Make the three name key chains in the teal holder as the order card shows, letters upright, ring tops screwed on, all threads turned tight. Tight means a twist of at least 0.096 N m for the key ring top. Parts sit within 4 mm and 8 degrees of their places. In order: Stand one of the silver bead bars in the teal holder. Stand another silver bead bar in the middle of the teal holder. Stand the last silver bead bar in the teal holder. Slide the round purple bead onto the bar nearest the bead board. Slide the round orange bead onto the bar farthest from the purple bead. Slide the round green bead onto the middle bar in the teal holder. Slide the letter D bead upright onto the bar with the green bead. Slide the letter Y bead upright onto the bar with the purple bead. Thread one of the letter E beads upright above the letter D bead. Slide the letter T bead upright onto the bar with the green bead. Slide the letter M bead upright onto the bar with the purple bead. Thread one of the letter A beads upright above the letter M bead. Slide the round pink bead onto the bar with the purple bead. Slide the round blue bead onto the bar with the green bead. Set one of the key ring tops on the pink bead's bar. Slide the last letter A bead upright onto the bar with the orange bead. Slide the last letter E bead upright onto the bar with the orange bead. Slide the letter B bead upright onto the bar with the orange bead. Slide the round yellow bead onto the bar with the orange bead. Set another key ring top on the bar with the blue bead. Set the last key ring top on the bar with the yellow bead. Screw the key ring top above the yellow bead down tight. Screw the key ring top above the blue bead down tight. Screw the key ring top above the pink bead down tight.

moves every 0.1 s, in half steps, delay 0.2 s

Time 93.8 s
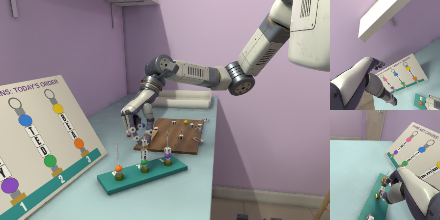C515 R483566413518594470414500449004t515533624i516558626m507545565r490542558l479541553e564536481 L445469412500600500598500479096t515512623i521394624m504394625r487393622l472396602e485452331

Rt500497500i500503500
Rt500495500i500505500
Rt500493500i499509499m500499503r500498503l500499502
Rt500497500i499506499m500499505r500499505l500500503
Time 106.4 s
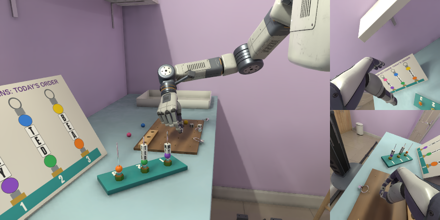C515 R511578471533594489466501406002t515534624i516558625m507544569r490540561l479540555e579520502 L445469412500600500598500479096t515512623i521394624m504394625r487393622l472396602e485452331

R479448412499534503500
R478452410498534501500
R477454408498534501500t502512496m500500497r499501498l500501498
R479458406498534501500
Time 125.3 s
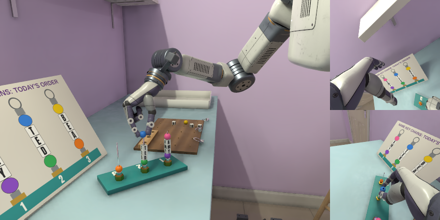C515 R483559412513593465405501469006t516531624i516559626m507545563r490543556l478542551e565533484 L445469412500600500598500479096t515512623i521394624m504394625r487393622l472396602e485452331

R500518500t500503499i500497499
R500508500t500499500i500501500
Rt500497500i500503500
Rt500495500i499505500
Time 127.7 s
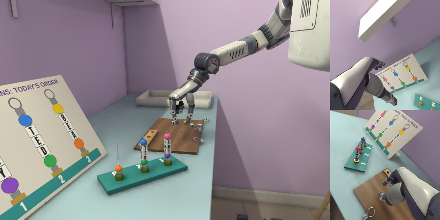C515 R514569467503599487402500478012t515527625i515566626m506543574r490540566l479539559e606494514 L445469412500600500598500479096t515512623i521394624m504394625r487393622l472396602e485452331

R551528575511504502500
R547530566510504503500
R538530552507504502500
R526526537506502500500
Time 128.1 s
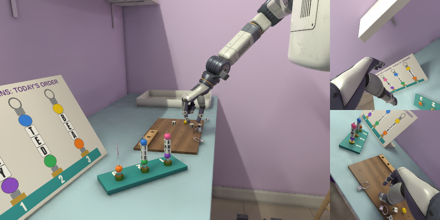C515 R526575486501600495402500481013t515527625i515566626m506543574r490540566l479539559e605472518 L445469412500600500598500479096t515512623i521394624m504394625r487393622l472396602e485452331

R515518518
hold
hold
hold
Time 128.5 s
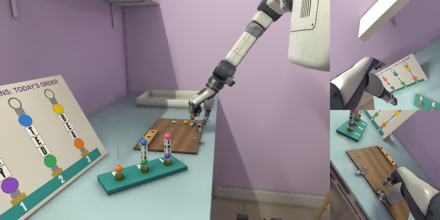C515 R532580494500600499402500483013t515527625i515566626m506543574r490540566l479539559e606470518 L445469412500600500598500479096t515512623i521394624m504394625r487393622l472396602e485452331

hold
hold
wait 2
R499512503503504501500
R501526504503506501500
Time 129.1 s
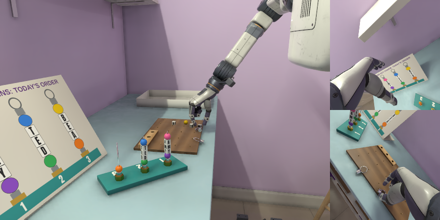C515 R532580494500600499402500483013t515527625i515566626m506543574r490540566l479539559e606470518 L445469412500600500598500479096t515512623i521394624m504394625r487393622l472396602e485452331

R501528502
R501522502t500507500i500494500
R500514500
R500508500t500507500i500494500
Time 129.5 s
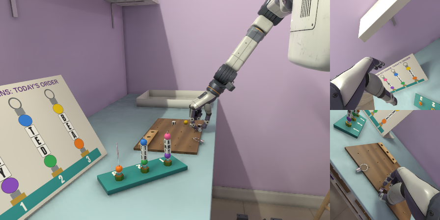C515 R532585495500600500401500485013t515527625i515566626m506543574r490540566l479539559e606474517 L445469412500600500598500479096t515512623i521394624m504394625r487393622l472396602e485452331

Rt500506500i501494500
Rt500501500i500497500
Rt501505498i501494498m500500499r500500499l500500499
Rt501508497i501492497m500500497r500500497l501500497
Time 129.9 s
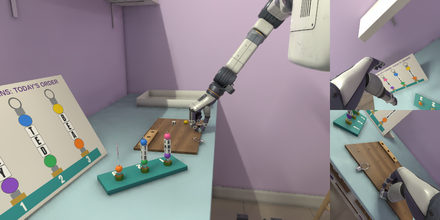C515 R532586495500600500401500485003t515534625i516560626m506543574r490540566l479539559e607476517 L445469412500600500598500479096t515512623i521394624m504394625r487393622l472396602e485452331

hold
Rt500509498i501491498m500500497r500500497l501501497
R500494500m500500497r500500497l500500497
R500482500m500500497r500500497
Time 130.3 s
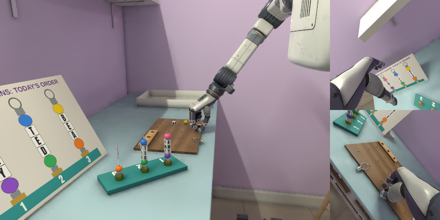C515 R532586495500600500401500485002t515534624i516559626m506543572r490540563l479539557e607476517 L445469412500600500598500479096t515512623i521394624m504394625r487393622l472396602e485452331

R496476499500496500500t501509498m500500497r500500497l500501498
R490480497502490499500
R485484493502484499500m500500497r500501498l500501499
R481486494503482501500
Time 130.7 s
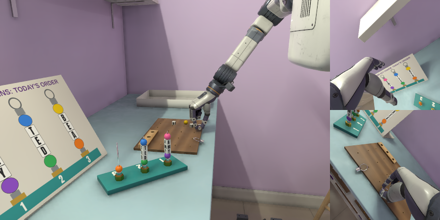C515 R532583495500600501401500484001t515535625i516558626m507543569r490540560l479539554e606473517 L445469412500600500598500479096t515512623i521394624m504394625r487393622l472396602e485452331

R477490496503482501500m500501498r499501499l500501499
R475494494500482500500
R473494491500482500500
R468492488503478501500m500500499r500501499
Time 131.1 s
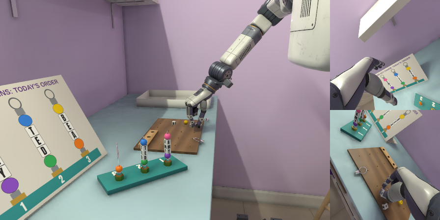C515 R528581494500600502404500472001t515535625i516559626m507544566r490541558l479541553e606474517 L445469412500600500598500479096t515512623i521394624m504394625r487393622l472396602e485452331

R458492483503472501500e504556492
R449494482503468501500
R447498483503466501500
R447502483503464503500
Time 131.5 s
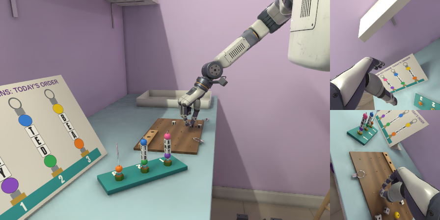C515 R520579491499600503410500457002t515535625i516559626m507544565r490542557l478541552e606483516 L445469412500600500598500479096t515512623i521394624m504394625r487393622l472396602e485452331

R451510484503466501500
R459514487503470501500
R471520489501474502500
R485518495501482502500
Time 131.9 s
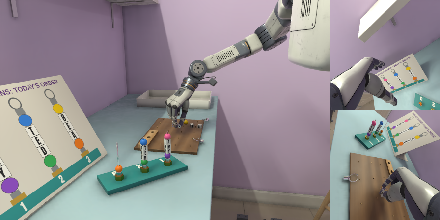C515 R509580487497600504424500436002t515535625i516559626m507544565r490542557l478541552e602500513 L445469412500600500598500479096t515512623i521394624m504394625r487393622l472396602e485452331

hold
R500500500
hold
hold
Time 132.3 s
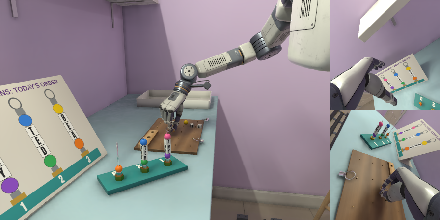C515 R505583486495600504433500426002t515535625i516559626m507544565r490542557l478541552e598507510 L445469412500600500598500479096t515512623i521394624m504394625r487393622l472396602e485452331

hold
R500506500
R501512502
R501514502
R500512500t501506498i501493498
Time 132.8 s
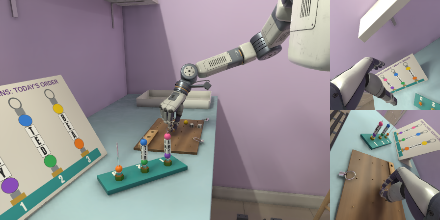C515 R505583486495600504433500426002t515535625i516559626m507544565r490542557l478541552e598507510 L445469412500600500598500479096t515512623i521394624m504394625r487393622l472396602e485452331

Rt500502499i500498499
R500504500t500499500i500501500
R500502500t500497500i500503500
Rt500495500i499505500
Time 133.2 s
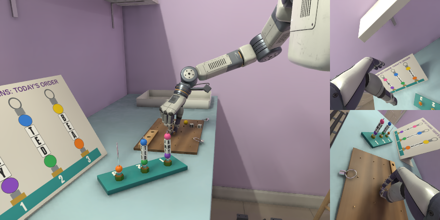C515 R505586486495600504433500426002t515534625i516559626m507544565r490542557l478541552e597509509 L445469412500600500598500479096t515512623i521394624m504394625r487393622l472396602e485452331

Rt500488500i499513499m500499503r500499504l500498502
Rt500491499i499510499m500498504l500498503
Rt500495499i500505499m500499507l500499502
Rr500500502l500500502
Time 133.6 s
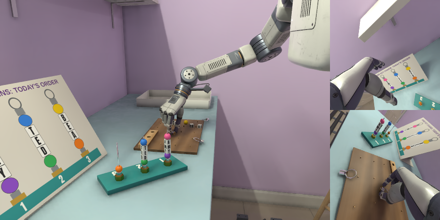C515 R505586486495600504433500426011t515528625i515565626m507544565r490542558l478541553e597509509 L445469412500600500598500479096t515512623i521394624m504394625r487393622l472396602e485452331

R500496500t500504500i500495500m499501505r500499505l501500505
R500480500500506500500t501506500i501496500m499501502r500499504l501500504
R500464500503514501500t500503500i500497500m500501502r500500503l501500503
R502472499506532504500t500503499i500496499
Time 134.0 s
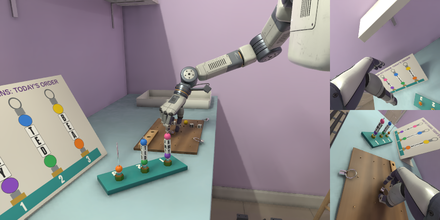C515 R505586486495600504433500426017t515524624i515570625m506543572r490540563l478539557e597509509 L445469412500600500598500479096t515512623i521394624m504394625r487393622l472396602e485452331

R501488497509550507500t500499500i499500500m500500501e530488502
R501496496511558507500t500503499i500496499m500500499r500500499l500500499e535516490
R498496494511558507500t501505499i501495499m500500497r500500497l500500497
R497498497512560504500i501494499
